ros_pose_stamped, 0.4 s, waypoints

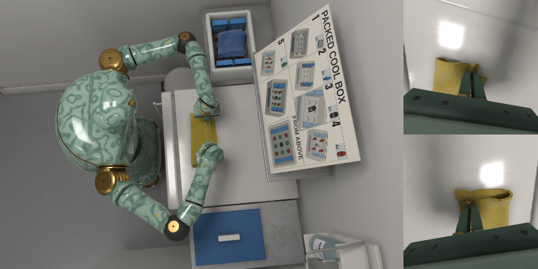R 511 -160 22, 1 0 -100, -100 -4 -1, 4. L 508 41 20, -1 0 -100, 100 4 -1, 4. Base. Camera 470 -306 1277, 1 21 -98, 100 -5 0
right_pose: {position: {x: 0.5111, y: -0.1601, z: 0.0217}, orientation: {x: -0.722, y: 0.691, z: -0.003, w: 0.001}}
right_gripper: {position: 0.0044}
left_pose: {position: {x: 0.5083, y: 0.0409, z: 0.0205}, orientation: {x: -0.694, y: -0.720, z: 0.002, w: 0.002}}
left_gripper: {position: 0.0042}
base: {forward: 0.0000, left: 0.0000, turn_left: 0.000}

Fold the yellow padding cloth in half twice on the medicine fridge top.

right_pose: {position: {x: 0.5063, y: -0.1662, z: 0.0442}, orientation: {x: -0.720, y: 0.694, z: -0.003, w: 0.001}}
right_gripper: {position: 0.0000}
left_pose: {position: {x: 0.5038, y: 0.0351, z: 0.0432}, orientation: {x: -0.694, y: -0.720, z: -0.001, w: 0.006}}
left_gripper: {position: 0.0000}
